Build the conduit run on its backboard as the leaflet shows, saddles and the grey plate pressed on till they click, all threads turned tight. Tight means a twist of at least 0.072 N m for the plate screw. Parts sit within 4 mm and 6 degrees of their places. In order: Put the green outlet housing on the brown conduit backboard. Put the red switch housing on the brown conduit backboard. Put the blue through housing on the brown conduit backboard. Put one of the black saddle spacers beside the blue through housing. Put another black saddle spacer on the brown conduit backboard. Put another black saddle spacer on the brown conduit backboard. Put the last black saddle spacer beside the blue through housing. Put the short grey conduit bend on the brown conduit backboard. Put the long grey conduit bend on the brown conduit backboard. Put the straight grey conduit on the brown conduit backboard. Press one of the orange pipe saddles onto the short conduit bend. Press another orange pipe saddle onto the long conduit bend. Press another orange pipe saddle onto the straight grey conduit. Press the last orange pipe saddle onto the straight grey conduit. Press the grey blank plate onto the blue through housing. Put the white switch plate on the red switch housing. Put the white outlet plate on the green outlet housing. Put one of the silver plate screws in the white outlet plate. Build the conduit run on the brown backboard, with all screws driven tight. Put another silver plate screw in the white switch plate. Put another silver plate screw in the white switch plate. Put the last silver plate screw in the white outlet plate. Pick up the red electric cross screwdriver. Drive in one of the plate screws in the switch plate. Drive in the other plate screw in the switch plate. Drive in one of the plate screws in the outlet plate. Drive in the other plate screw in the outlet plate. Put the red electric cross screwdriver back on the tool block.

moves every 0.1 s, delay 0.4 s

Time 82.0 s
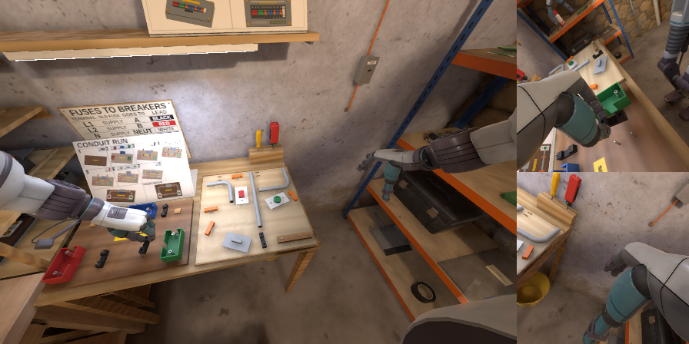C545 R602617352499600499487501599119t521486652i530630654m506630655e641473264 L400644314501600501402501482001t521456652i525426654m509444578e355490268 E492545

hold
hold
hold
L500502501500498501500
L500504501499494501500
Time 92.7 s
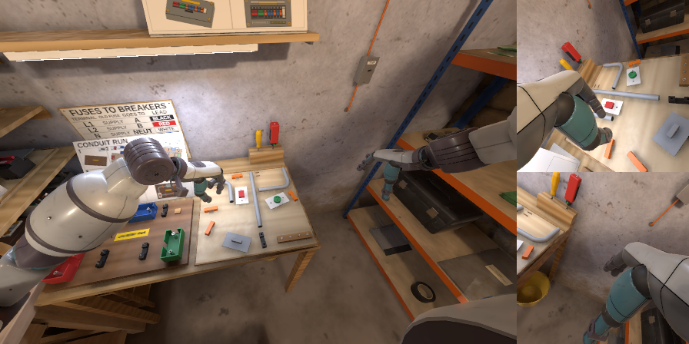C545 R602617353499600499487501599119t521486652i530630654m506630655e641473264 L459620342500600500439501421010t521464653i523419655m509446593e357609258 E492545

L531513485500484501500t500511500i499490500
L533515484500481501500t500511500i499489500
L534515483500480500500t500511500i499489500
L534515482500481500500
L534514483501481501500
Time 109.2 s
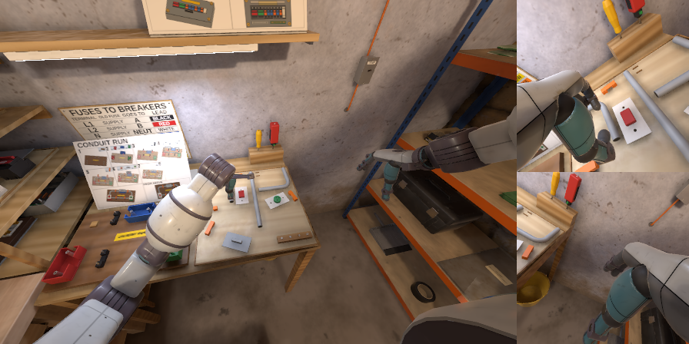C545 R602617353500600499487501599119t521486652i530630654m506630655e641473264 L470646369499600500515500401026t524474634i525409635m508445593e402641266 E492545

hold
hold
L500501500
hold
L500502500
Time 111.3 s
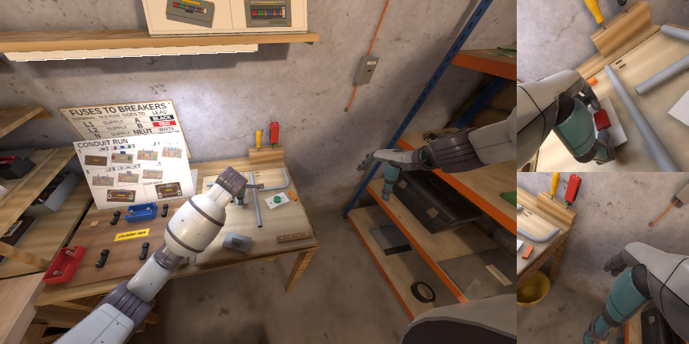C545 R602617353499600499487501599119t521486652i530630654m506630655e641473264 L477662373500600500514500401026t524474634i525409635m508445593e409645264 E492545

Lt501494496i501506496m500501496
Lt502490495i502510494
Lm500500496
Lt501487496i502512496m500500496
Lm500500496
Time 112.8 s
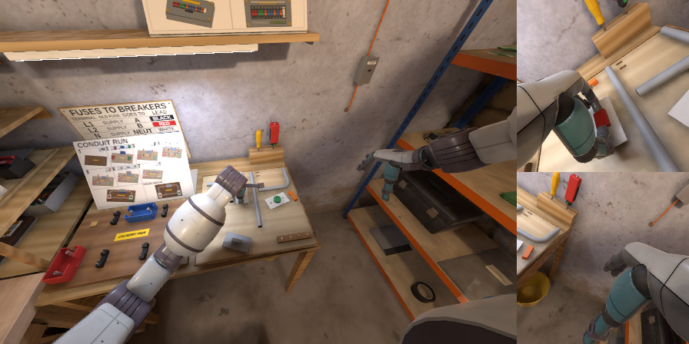C545 R602617353499600499487501599119t521486652i530630654m506630655e641473264 L477660372500600500514500401015t524467633i526417635m509446580e409645264 E492545

L504507458e494508473
L503512473e496506480
L501510488
hold
hold
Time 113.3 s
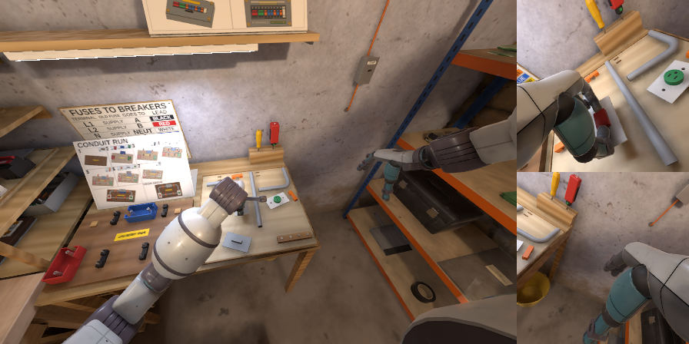C545 R602617353499600499487501599119t521486652i530630654m506630655e641473264 L479654351500600501514501401016t524467633i526417635m509444578e405647255 E492545

hold
hold
L500501499
L500503500
L500505500
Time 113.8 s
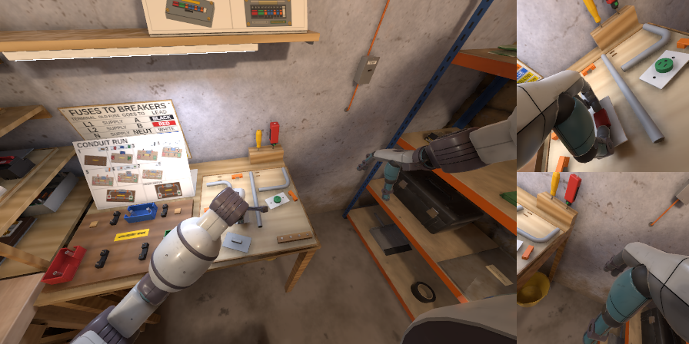C545 R602617352499600499487501599119t521486652i530630654m506630655e641473264 L479657346500600500514500401016t524467633i526417635m509444578e403649249 E492545

L500506500
L500506499
L500505500
L500505500499499500500
L500506500
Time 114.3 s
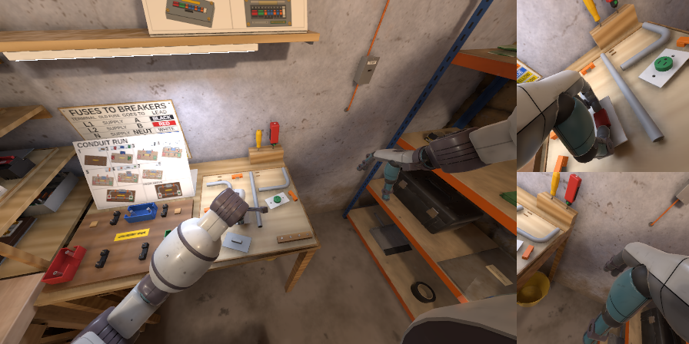C545 R602617352499600499487501599119t521486652i530630654m506630655e641473264 L479658346500600500514500401016t524467633i526417635m509444578e404649249 E492545

L500505500
L499504500
L500503500
L500504500
L500503500
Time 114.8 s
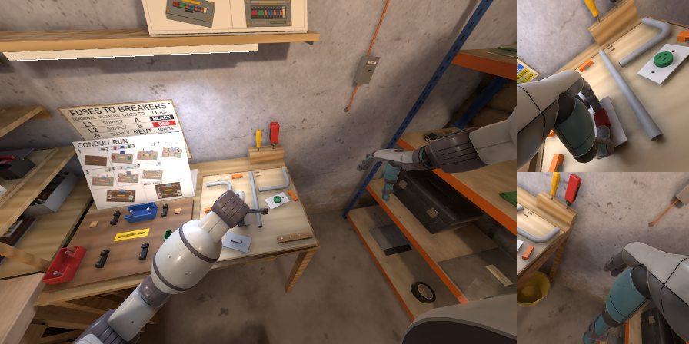C545 R602617352499600499487501599119t521486652i530630654m506630655e641473264 L479661346500600499515499401016t524467633i526417635m509444578e404650248 E492545

hold
L500500500
hold
hold
hold
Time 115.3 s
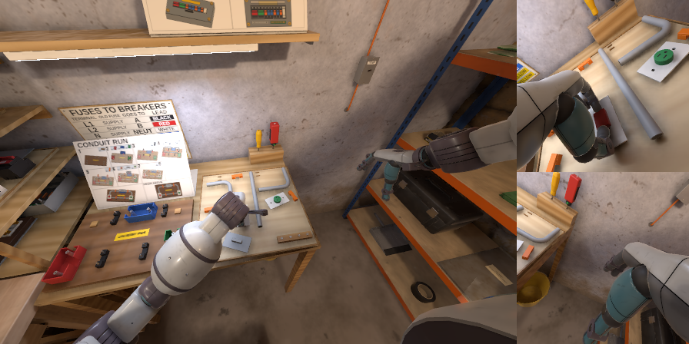C545 R602617353499600499487501599119t521486652i530630654m506630655e641473264 L479663346500600500515500401016t524467633i526417635m509444578e404650247 E492545

hold
L500500500
Lt500493498i501507498
Lt500499500i500501500
Lt500501500i500499500
hold
Lt500501500i500499500
Lt500501500i500499500
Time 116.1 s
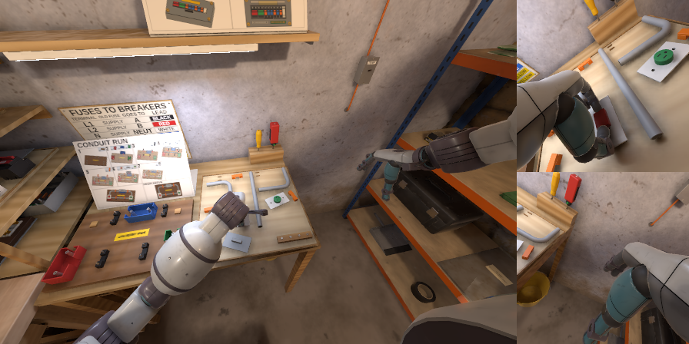C545 R602617352499600499487501599119t521486652i530630654m506630655e641473264 L479662346500600499515499401016t524467633i526417635m509444578e404650247 E492545

Lt500505500i499496500
Lt500506499i499494500m500501506
Li499494500m500502509
Lt500501500m500501510
L500495500m500500507
L500484500m500500505
L500475500t500499500i500501500m500500504
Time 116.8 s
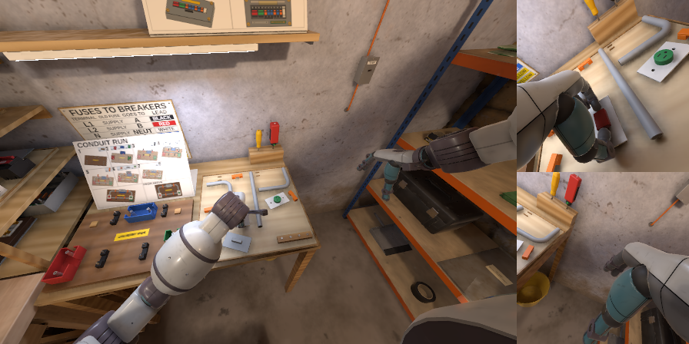C545 R602617352499600499487501599119t521486652i530630654m506630655e641473264 L479662346500600499515499401024t524473633i525412635m509444580e404650247 E492545

L500473501i500502500
L500479500
L500489500
hold
hold
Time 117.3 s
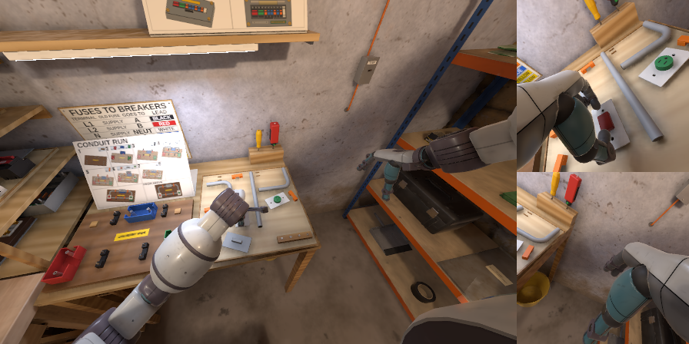C545 R602617352499600499487501599119t521486652i530630654m506630655e641473264 L479657346500600499515499401026t524474633i525408635m509446592e404649249 E492545

Lt500500501i500499502
Lt500505509i500492511m499499511
Lt500519518i501477519m498487537
Lt499532517i504468515m499452556
Lt499532509i506472506m501436547
Lt498520501i507485500m502441522
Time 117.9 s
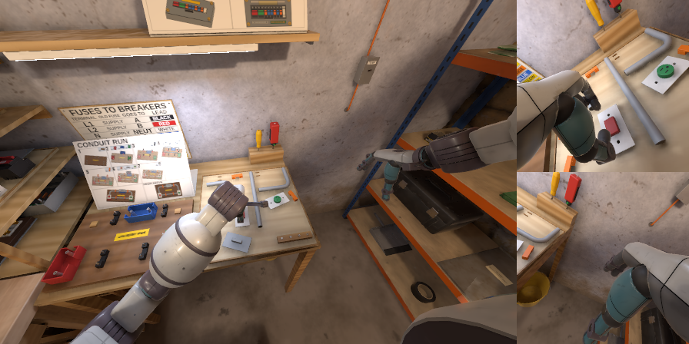C545 R602617352499600499487501599119t521486652i530630654m506630655e641473264 L479651346500600499515499401025t524474633i525410635m509446593e405649252 E492545

Li506495500m502470503
Lt499504499m501485499
hold
hold
hold
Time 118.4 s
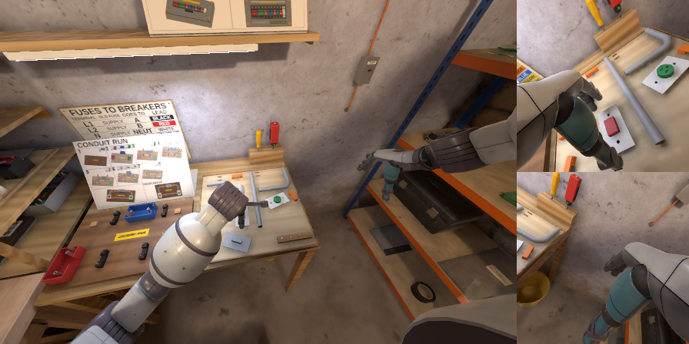C545 R602617352499600499487501599119t521486652i530630654m506630655e641473264 L479652346500600499515499401111t523510653i530371654m508384655e405649252 E492545

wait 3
L498499506500504500500t500491502i500505501m500504501
L495499511500509500500t500488502i500508501m500508501
L493498515500514500500t499486501i500510500m500510500
L493499515500517500500t499488500i500510500m500511500e476486507
L493498515501519500500t500490500i500510500m500511500e474484508
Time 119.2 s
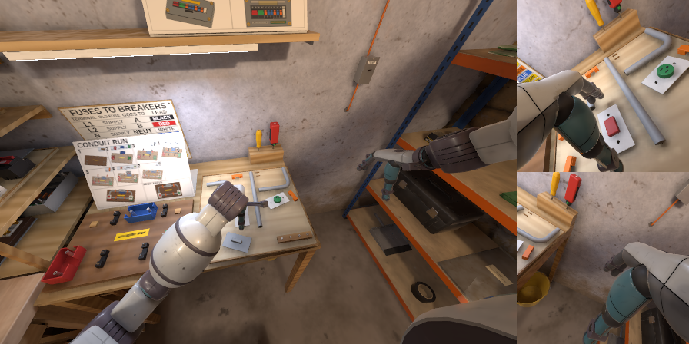C545 R602617352499600499487501599119t521486652i530630654m506630655e641473264 L479652346500600499515499401119t522514652i534371654m509370654e405649252 E492545

L492498515501520499500t500490500i500510500m500511500
L493499515500520499500t500489500i500511500m500511500
L493498516500520499500t500489500i500511500m500511500
L493499515500520499500t500490500i500511500m500511500
L493498515500520499500t500491500i500511500m500511500
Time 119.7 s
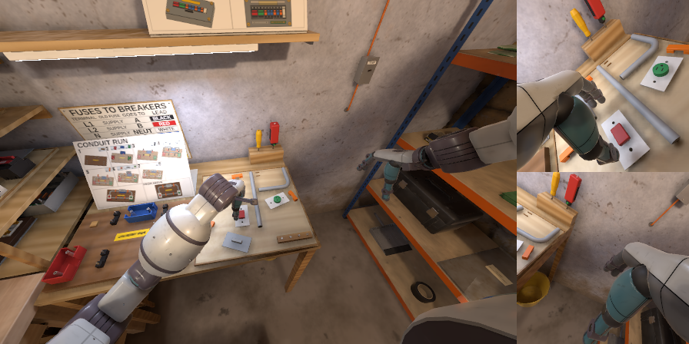C545 R602617353499600499487501599119t521486652i530630654m506630655e641473264 L476651352499600499491499400090t521496653i534386655m509384655e397643256 E492545

L493498515500520499500t500492500i500511500m500511500
L494498515500520499500t500492500i500511500m500511500
L494499515500520499500t500491500i500506500m500511500
L493499515500520499500t500497500i500506500m500506500
L493498516500520499500t500497500m500504500
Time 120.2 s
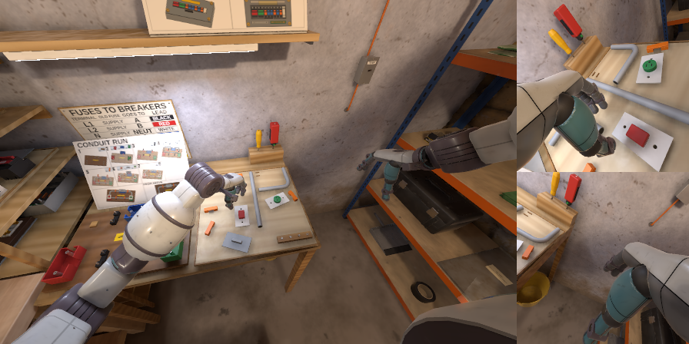C545 R602617352499600499487501599119t521486652i530630654m506630655e641473264 L473650360499600500458499409057t521480653i534403655m509402655e387635261 E492545

L493498515500520499500m500502499
L494498515500520499500t501491498i499505499m500505498
L494499515500520499500t500498500i500500499m500501500
L494499516500520499500t500499500i500499500m500499501
L493499515499520500500
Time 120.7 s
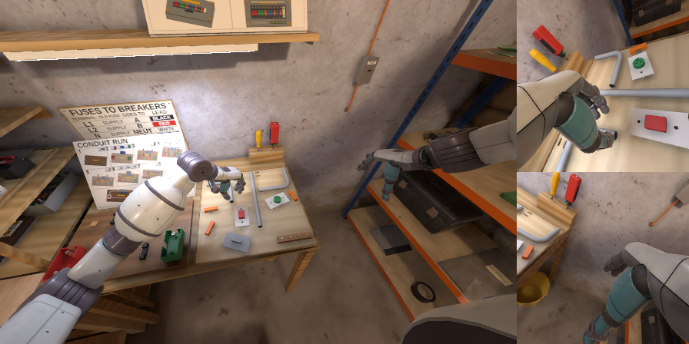C545 R602617352500600499487501599119t521486652i530630654m506630655e641473264 L470649367499600500429499430035t521471653i534415655m509415655e381627268 E492545

L493499515499519500500
L494499515500518500500
L494501515500514500500
L494501514500510500500
L496501509500505500500
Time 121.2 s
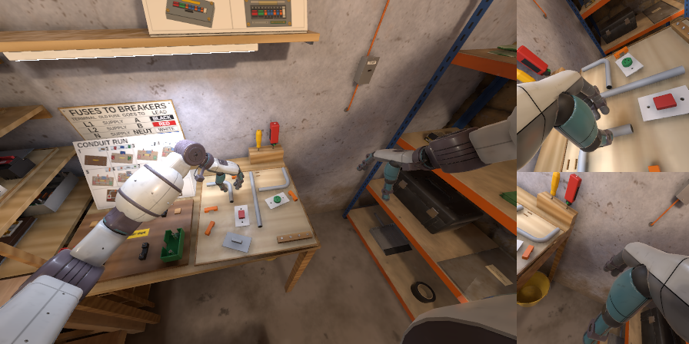C545 R602617352500600499487501599119t521486652i530630654m506630655e641473264 L467649375499600500409500459030t522467653i534416655m509417655e381620277 E492545

L499500503500502500500
hold
hold
hold
L500507500
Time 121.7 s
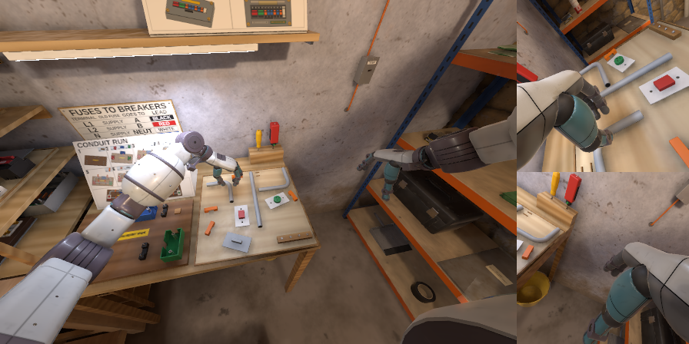C545 R602617352500600499487501599119t521486652i530630654m506630655e641473264 L464649382500600500402500480031t522468653i534416655m509416655e385616285 E492545

L500515500
L500521500
L500521500
L500519500
L500515500
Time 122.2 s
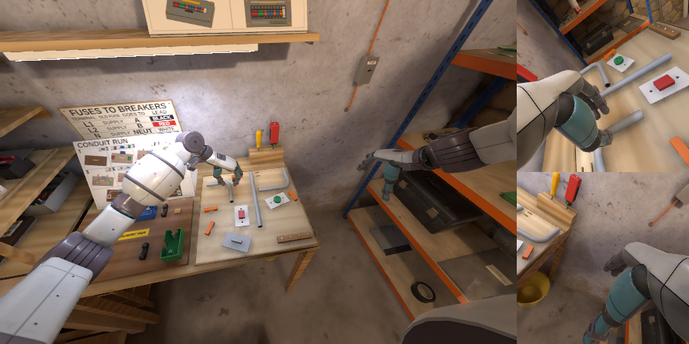C545 R602617353499600499487501599119t521486652i530630654m506630655e641473264 L464649382500600501402500480031t522468653i534416655m509416655e385616285 E492545

L500508500
hold
hold
hold
Lt500499500i500502500m500502500
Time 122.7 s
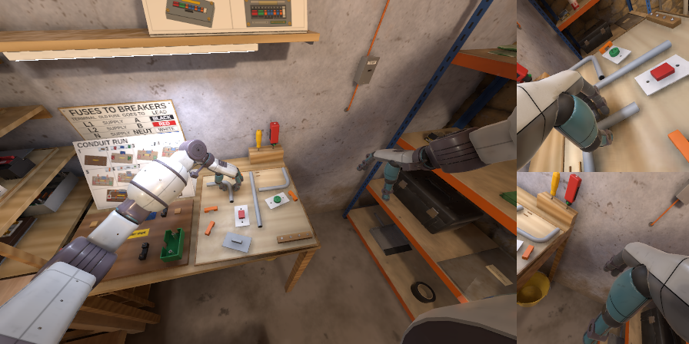C545 R602617352499600499487501599119t521486652i530630654m506630655e641473264 L464659382500600500402500480031t522468653i534416655m509416655e386619283 E492545

Lt500495500i500505500m500505500
Lm500506500
Li500506500m500506500
Lt500496500i500507500m500506500
Lt500496500i500507500m500506500
Lt500496500i500508499m500503500
Lt500501500i500509499m500500499
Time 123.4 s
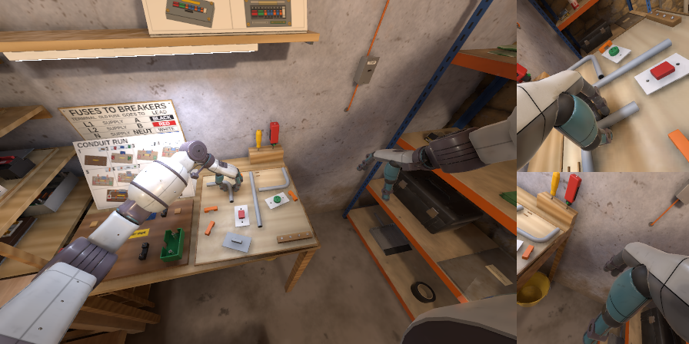C545 R602617353499600499487501599119t521486652i530630654m506630655e641473264 L464659382500600500402500480024t522464653i534418655m509421655e386620283 E492545

Lt500499500i500503499m500503499
Lt501487497i498507498m499508497
Lt502475492i497511496m499512495
Lt503467488i497515494m499515493
L500502500
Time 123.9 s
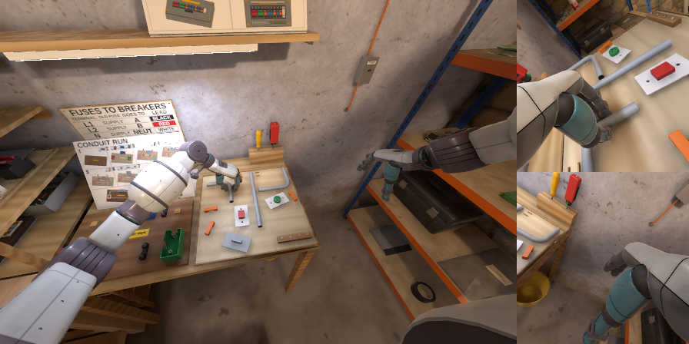C545 R602617353499600499487501599119t521486652i530630654m506630655e641473264 L464659382500600500402500480016t522462654i534426655m509425655e386620283 E492545

Li498516494m499515493
hold
Li497515494
hold
hold
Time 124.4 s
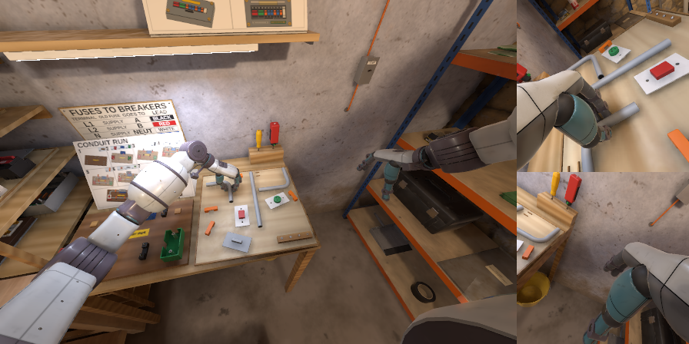C545 R602617353499600499487501599119t521486652i530630654m506630655e641473264 L464659382500600500402500480013t522461653i534427655m509427655e386620283 E492545

L500491500
L499481498
L493473488
L487474476
L479479464
L474484457
